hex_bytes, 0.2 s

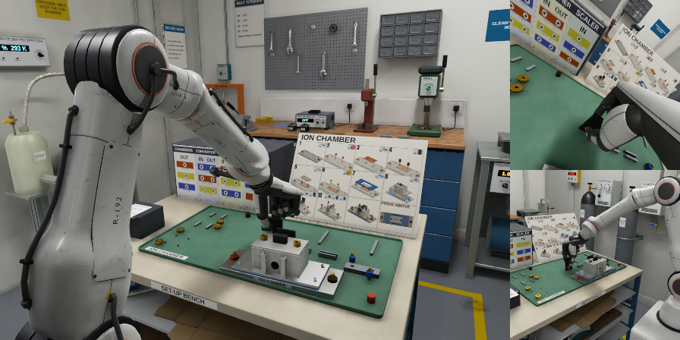R 39 438 939, 4 100 8, 55 -9 83, 3, tips 21 49 176, 23 84 177, 9 63 98, -14 58 86, -31 57 78. Base. Camera 491, -1 27 96, 100 3 0

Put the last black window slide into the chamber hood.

7E880F7648187F47DBF9F8008008007FB80980E8027FF80D8018028197FD7FF80E800800800
